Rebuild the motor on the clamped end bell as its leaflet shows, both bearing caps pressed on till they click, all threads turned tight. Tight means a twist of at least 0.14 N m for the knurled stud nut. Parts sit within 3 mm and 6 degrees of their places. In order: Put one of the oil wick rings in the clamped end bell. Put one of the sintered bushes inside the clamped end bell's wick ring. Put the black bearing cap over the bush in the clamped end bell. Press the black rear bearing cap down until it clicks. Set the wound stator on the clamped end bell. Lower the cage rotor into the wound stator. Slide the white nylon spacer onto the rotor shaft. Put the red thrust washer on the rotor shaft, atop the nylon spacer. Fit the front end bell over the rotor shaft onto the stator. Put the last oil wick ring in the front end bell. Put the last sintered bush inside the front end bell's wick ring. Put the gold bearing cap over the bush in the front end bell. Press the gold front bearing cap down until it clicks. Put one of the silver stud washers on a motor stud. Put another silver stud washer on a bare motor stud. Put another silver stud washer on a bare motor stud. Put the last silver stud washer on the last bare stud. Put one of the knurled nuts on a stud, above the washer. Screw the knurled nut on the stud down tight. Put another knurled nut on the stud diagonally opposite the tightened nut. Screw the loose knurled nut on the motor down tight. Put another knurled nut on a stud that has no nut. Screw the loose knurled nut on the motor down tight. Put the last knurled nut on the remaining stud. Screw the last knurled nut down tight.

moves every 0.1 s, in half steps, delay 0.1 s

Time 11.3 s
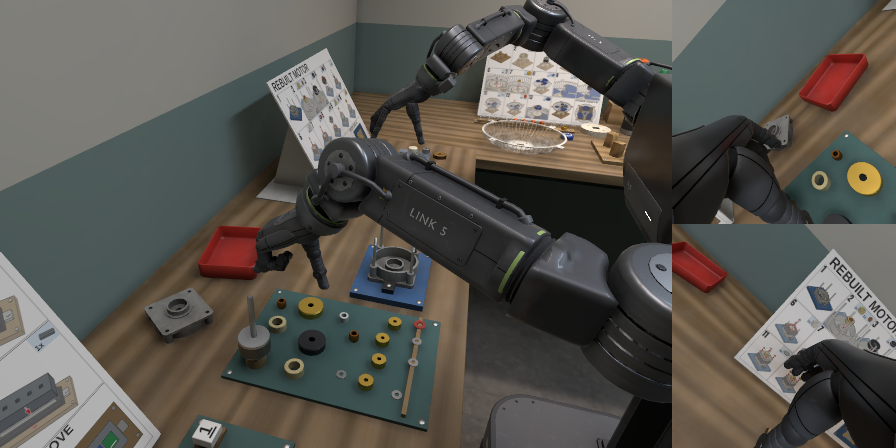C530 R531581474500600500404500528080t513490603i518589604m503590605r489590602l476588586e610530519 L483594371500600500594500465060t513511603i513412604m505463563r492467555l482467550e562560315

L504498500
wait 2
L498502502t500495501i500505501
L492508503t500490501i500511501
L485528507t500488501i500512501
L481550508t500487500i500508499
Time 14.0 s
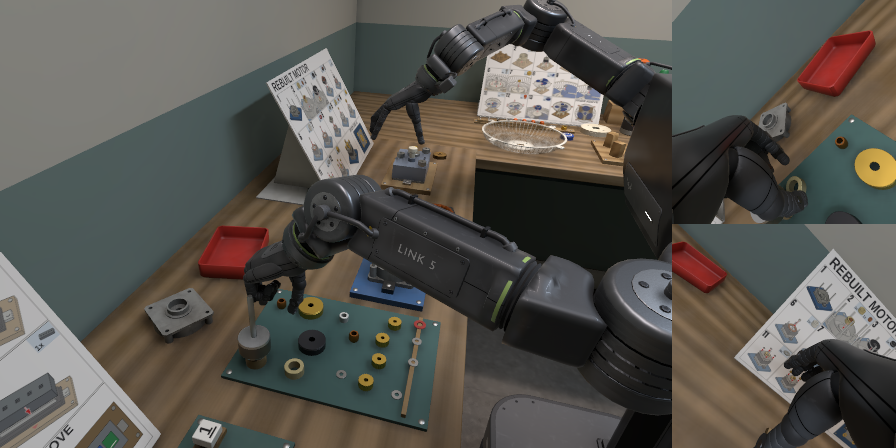C530 R531581474500600500404500528080t513490603i518589604m503590605r489590602l476588586e610530519 L479603368500600500594500465019t513483605i513439606m505463562r492466555l482467550e562564315

hold
L502480500
L502462498
L505436490
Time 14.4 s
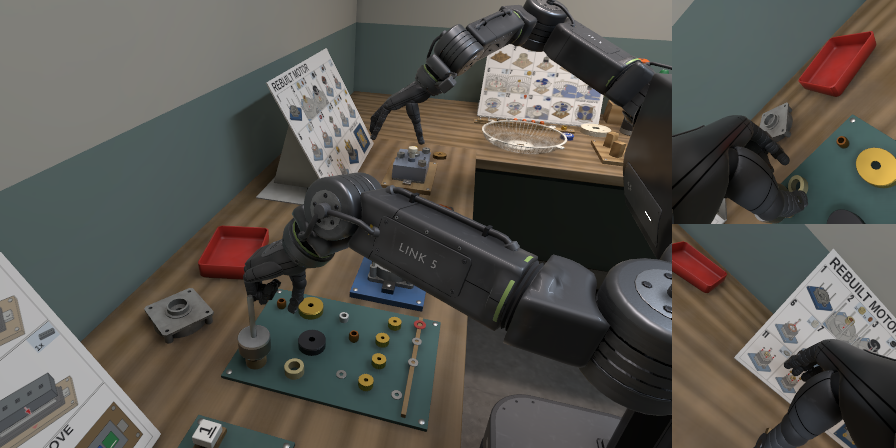C530 R531581474500600500404500528080t513490603i518589604m503590605r489590602l476588586e610530519 L479602368500600500594500465019t513483605i513439606m505463562r492466555l482467550e562564315

L510420481
L513416473e507468489
L515424467
L513442469
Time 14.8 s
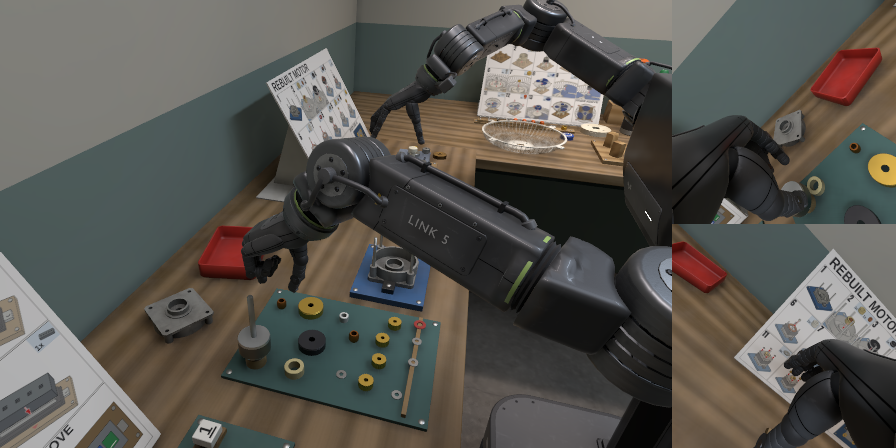C530 R531581474500600500404500528080t513490603i518589604m503590605r489590602l476588586e610530519 L480590364499600500594501465019t513483605i513439606m505463562r492466555l482467550e563560314

L511460475
L508474483
hold
hold
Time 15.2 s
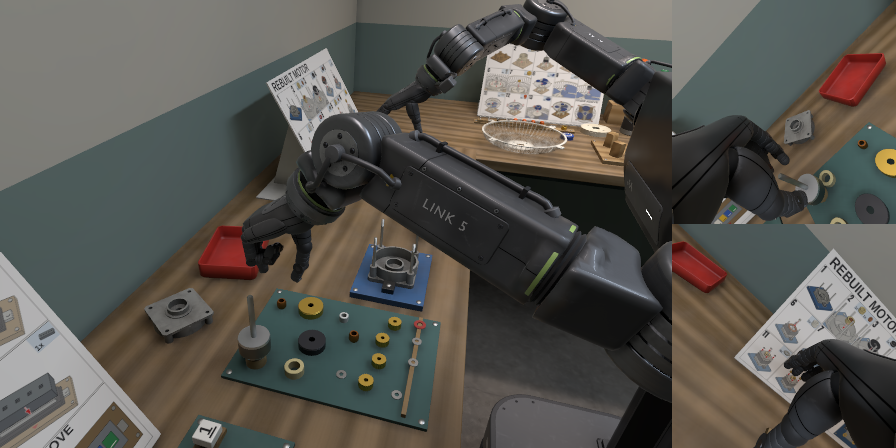C530 R531581474500600500404500528080t513490603i518589604m503590605r489590602l476588586e610530519 L482583360500600500594500465019t513483605i513439606m505463562r492466555l482467550e565557312

hold
hold
L498504504500496500500
L491512507500492500500
L483532508500488500500
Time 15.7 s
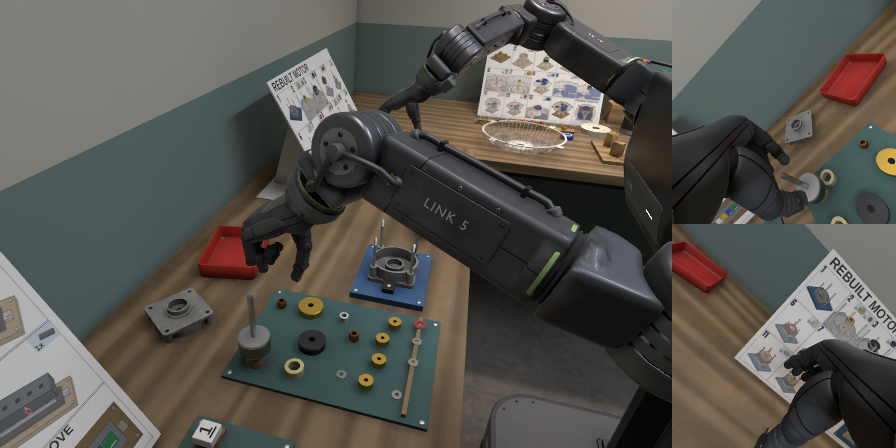C530 R531581474500600500404500528080t513490603i518589604m503590605r489590602l476588586e610529519 L482583360500600500594500466019t513483605i513439606m505463562r492466555l482467550e565557311

L479552510500486500500
L471582513500486500500
L468602515500486500500
L471604513500486500500
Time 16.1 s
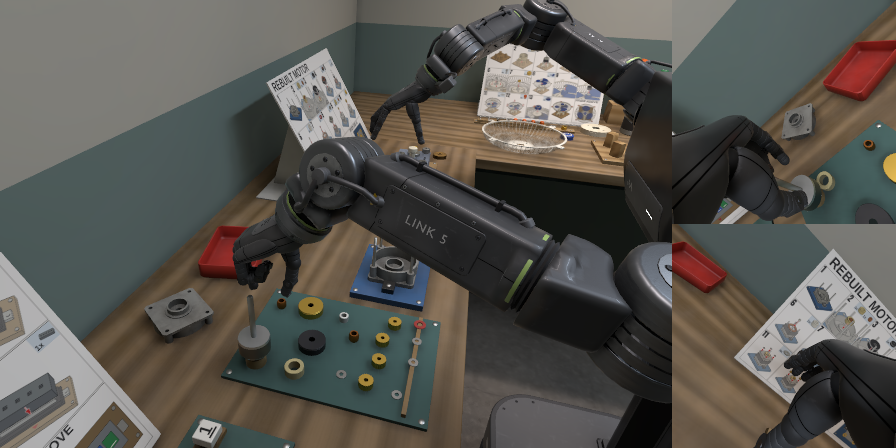C530 R531581474500600500404500528080t513490603i518589604m503590605r489590602l476588586e610529519 L477593362500600500596500474019t513483605i513439606m505463562r492466555l482467550e563559314

L477590512500486502500e485530525
L485574509500488502500e488520519
L490576503l500499504
L494554501r500500501l501500503
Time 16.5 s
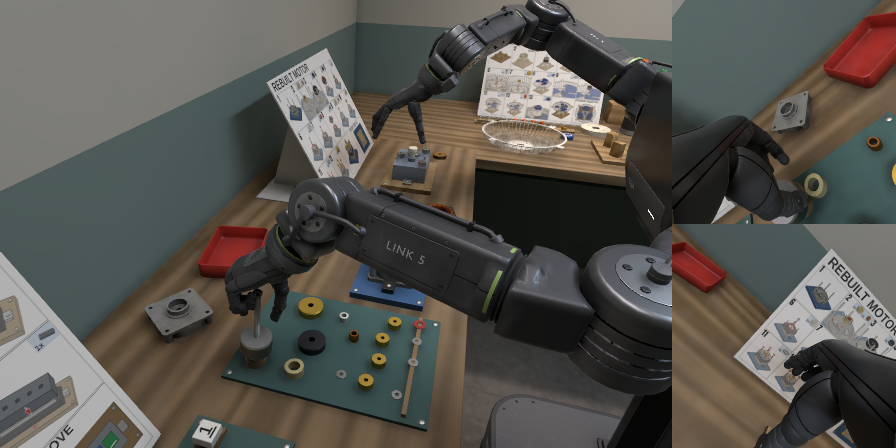C530 R531581474500600500404500528080t513490603i518589604m503590605r489590602l476588586e610530519 L473606364501600499598499480019t513483605i513439606m505463562r492466555l481466548e560563319

Ll501501502
L508498501502498502500
hold
hold
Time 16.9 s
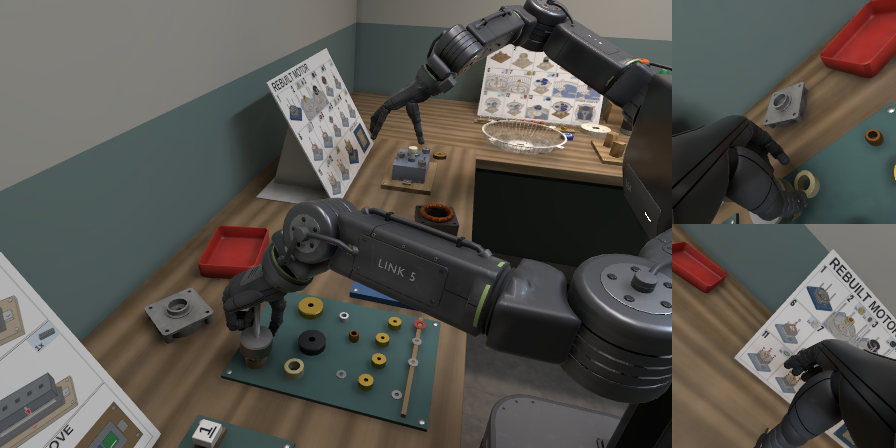C530 R531581474500600500404500528080t513490603i518589604m503590605r489590602l476588586e610530519 L472610364501600500598499481019t513483605i513439606m505463562r492466556l482467550e559565319

hold
L506508501
L506518501r500501499
L504526502
L504534502
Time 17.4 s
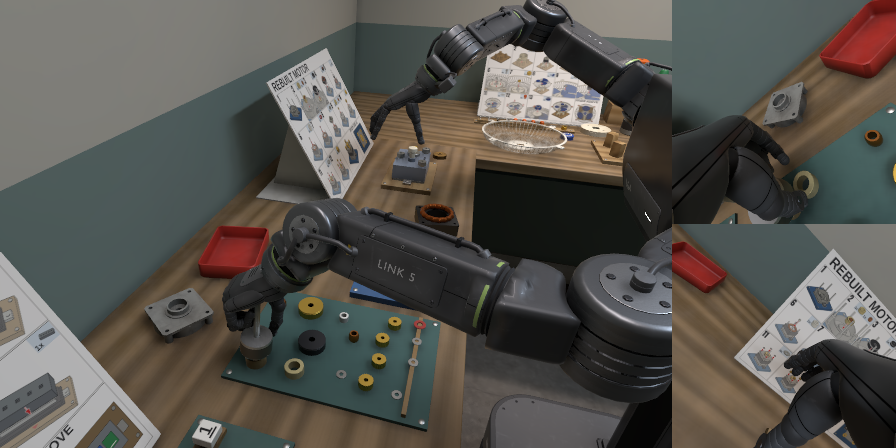C530 R531581474500600500404500528080t513490603i518589604m503590605r489590602l476588586e610530519 L472610364501600500598499481019t513483605i513439606m505463562r492466555l482467550e559565319

L504538500
L504540498t500497500i500503500r500501501
Lt500495500i500505500r500500501
L504540496t500495500i500506500
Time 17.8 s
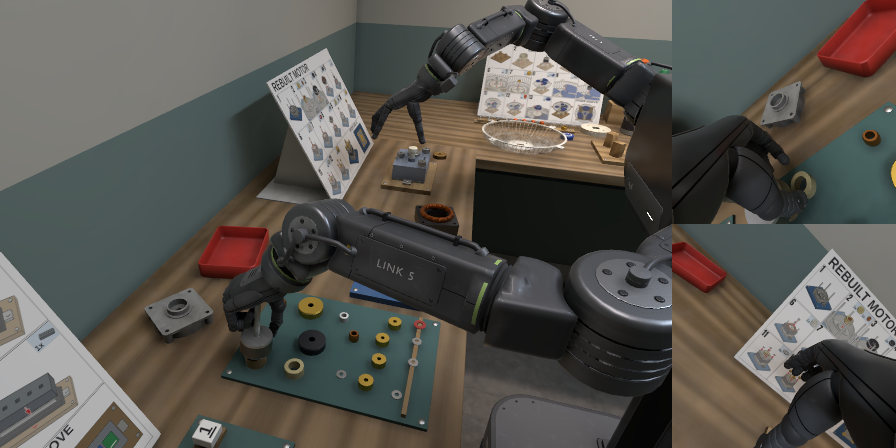C530 R531581474500600500404500528080t513490603i518589604m503590605r489590602l476588586e610530519 L472611364502600499598498481017t513481605i513440606m505463562r492466555l482467550e558566321

Lt500495500i500506500
Lt500496500i500506500
Lt500496500i500506500
Lt500496500i500506500
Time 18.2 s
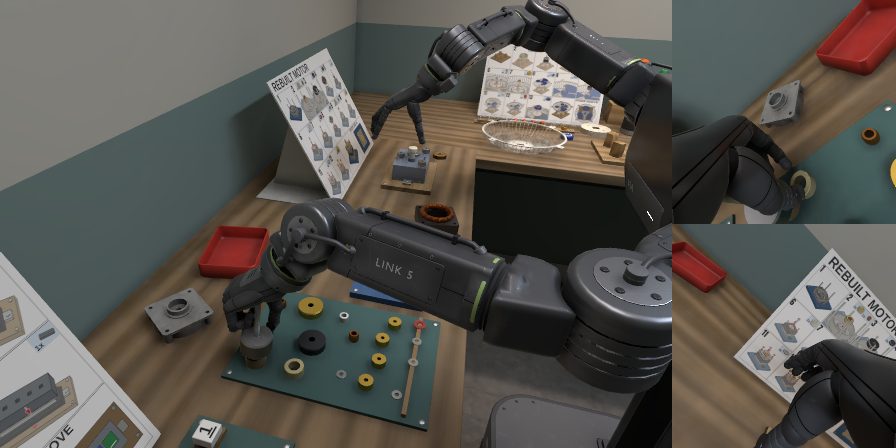C530 R531581474500600500404500528080t513490603i518589604m503590605r489590602l476588586e610530519 L472611364502600499598497481009t513476605i513446606m505463562r492466555l482467550e558566321

Lt499496500i500506500
Lt500495500i501506500
Lt500495500i501507499
Lt500495500
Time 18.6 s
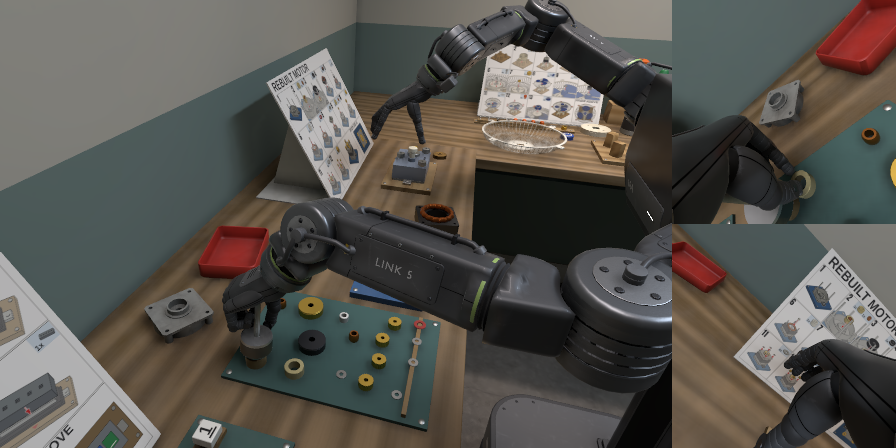C530 R531581474500600500404500528080t513490603i518589604m503590605r489590602l476588586e610530519 L472611364502600498598497481001t513472605i513453606m505463562r492466555l482467550e558566321

Lt500495500
Lt500495500
Lt500497499i500502500
Lt500492497i501508497m500500498r500500498l501500498
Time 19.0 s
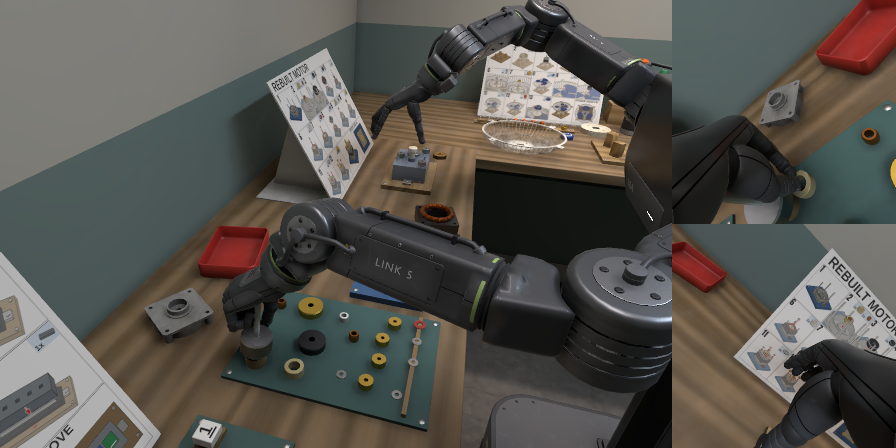C530 R531581474500600500404500528080t513490603i518589604m503590605r489590602l476588586e610530519 L472611364502600499598497481000t513467605i514457605m505463562r492466555l482467550e558566321

Lt500495498i501506498m500500497
Lr500500497l501500498
Lm500500497l500500498
Lr500500498
L498502498500500500500r500499498l500499498
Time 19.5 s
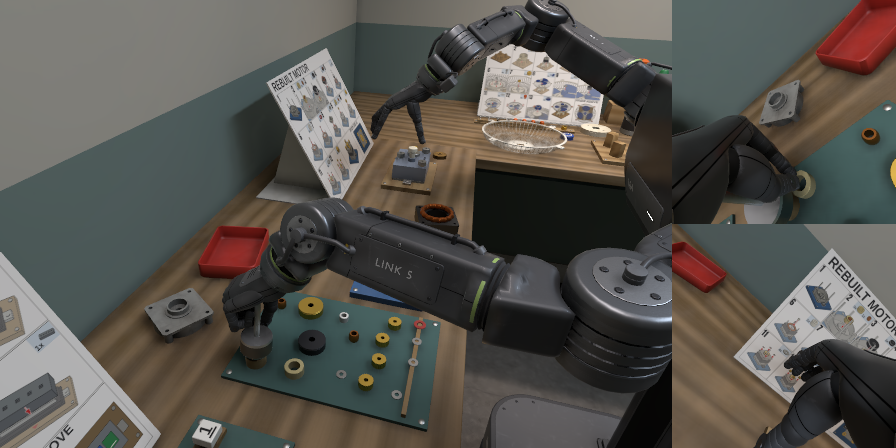C530 R531581474500600500404500528080t513490603i518589604m503590605r489590602l476588586e610530519 L472611364502600499598497481000t513466605i514458605m505463559r492466553l482467548e558566321

hold
Lt500496498
hold
Li501504498
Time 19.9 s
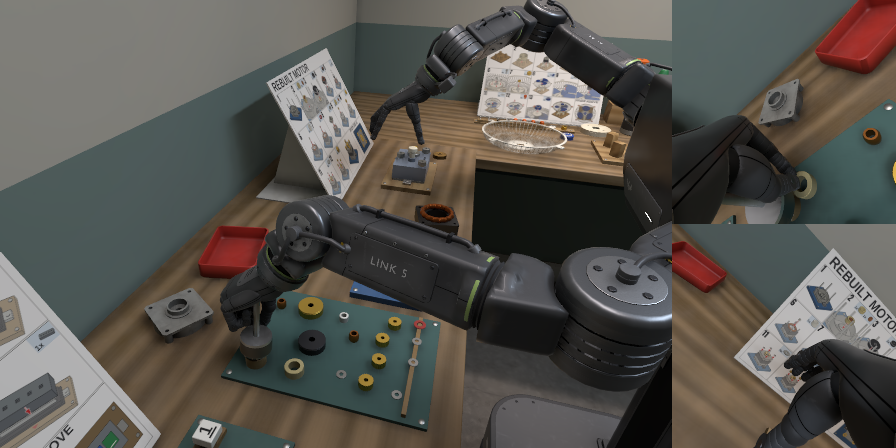C530 R530581474500600500404500528080t513490603i518589604m503590605r489590602l476588586e610530519 L472611364504600498598496481000t513467604i514458605m505463558r492465551l482466546e558566322

Li501504499m500500499
L502498500500500500500
hold
Lt500496499
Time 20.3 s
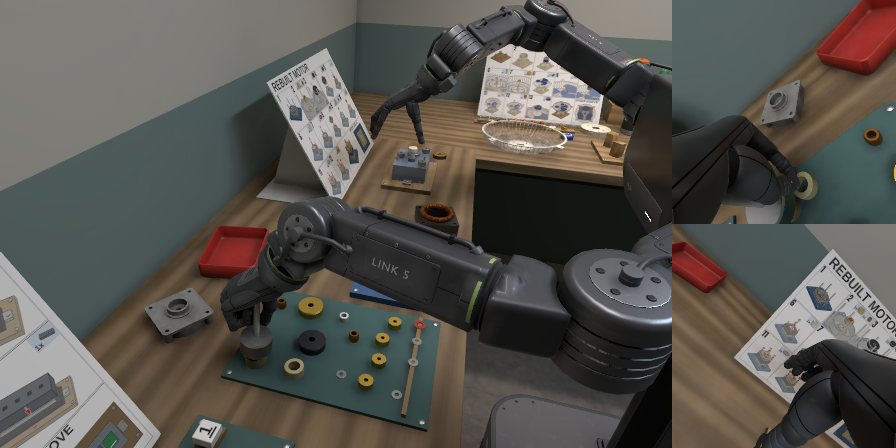C530 R531581474500600500404500528080t513490603i518589604m503590605r489590602l476588586e610530519 L472611364503600498598496481000t513466604i515457605m505463557r492465551l482466546e558566322

hold
Lt500497499i500502499
Lt500504500i499495501m500500502r500500501l500500501
Lt500513500i498482502m500500504r500500503l501501502
Lt499516500i498479501m500500505l501501503
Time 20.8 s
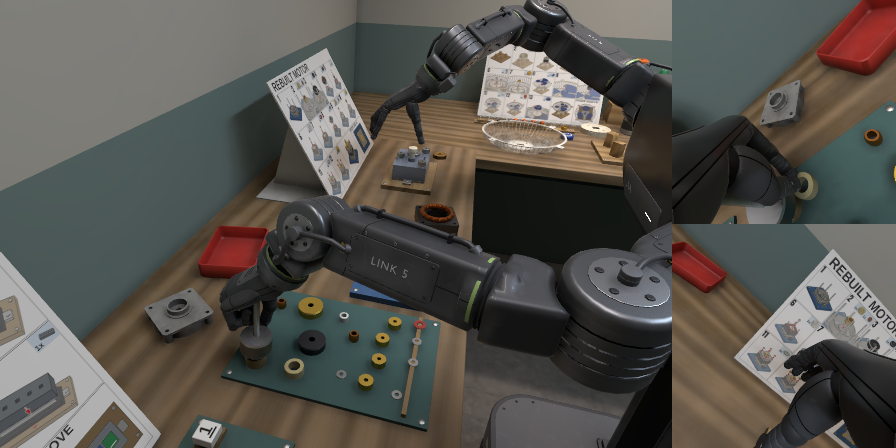C530 R531581474500600500404500528080t513490603i518589604m503590605r489590602l476588586e610530519 L472611364503600498598496481000t513469604i514458605m505463558r492465551l482466547e558566321

Lt500515500
Lt500508500r500500502
Lt500502500l500500501
Li500499499
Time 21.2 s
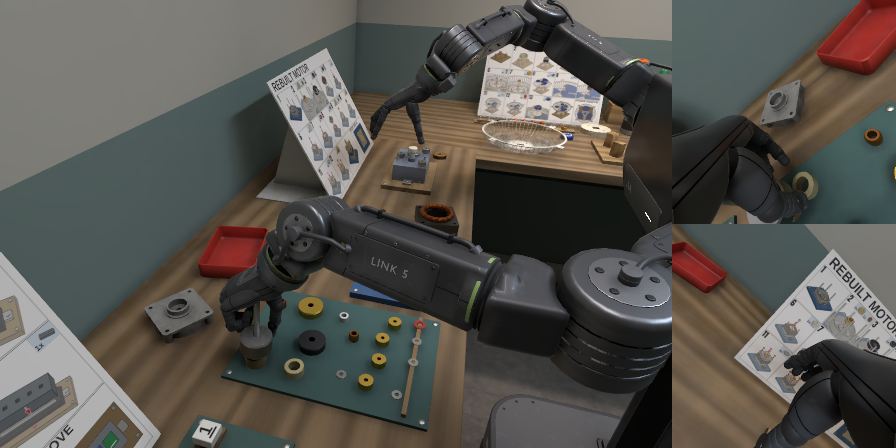C530 R531581474500600500404500528080t513490603i518589604m503590605r489590602l476588586e610530519 L472611364503600498598496481021t513484604i513438606m505463562r492465555l482467550e558566321

Lr500501501
Lt500499500
L504504500
L506514499504498504500
L508514499505496509500
L508500499
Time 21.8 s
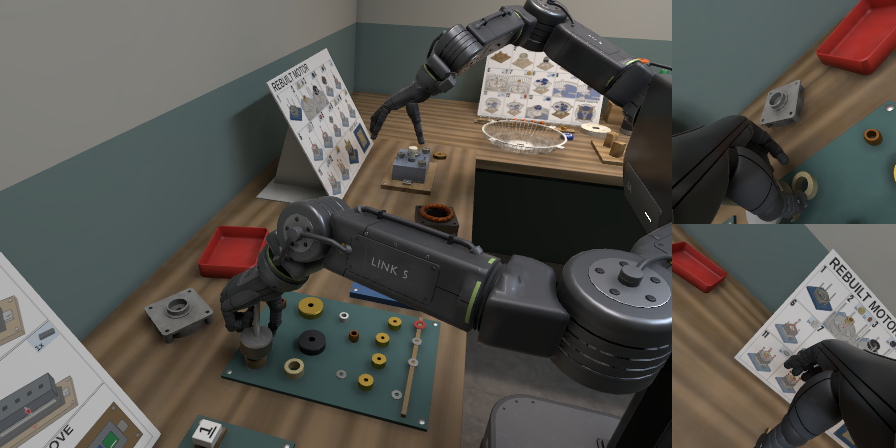C530 R531581474500600500404500528080t513490603i518589604m503590605r489590602l476588586e610530519 L472611364503600498598497481020t513483604i513438605m505463562r492466556l482467550e558566321

L508492499i500501500
L508492499
hold
hold
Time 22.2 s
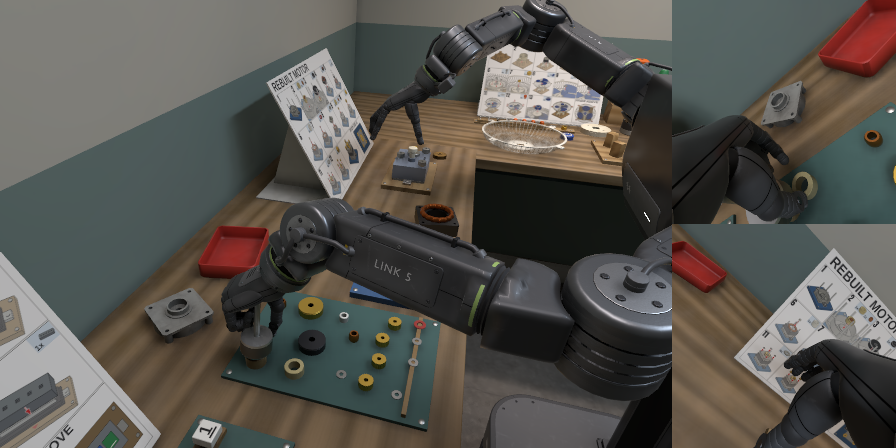C530 R530581474500600500404500528080t513490603i518589604m503590605r489590602l476588586e610530519 L472611364502600500598498482020t513483604i513438605m505463562r492466556l482467550e559566320

hold
L504506500r499501499
L504514500
L506524501
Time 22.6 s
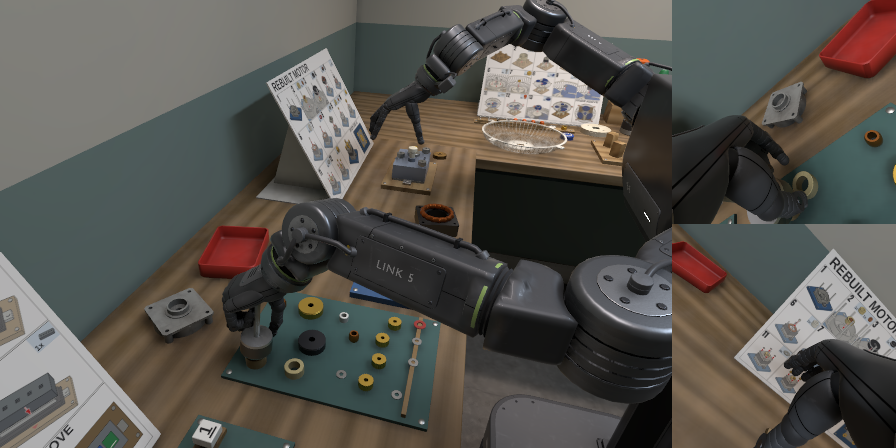C530 R530581474500600500404500528080t513490603i518589604m503590605r489590602l476588586e610530519 L472611364501600500598499482019t513483604i513439605m505463562r492466555l482467550e559566319

L506532499
L504536496
L504540496t500497500i500502500
Lt500495500i500505500r500500501
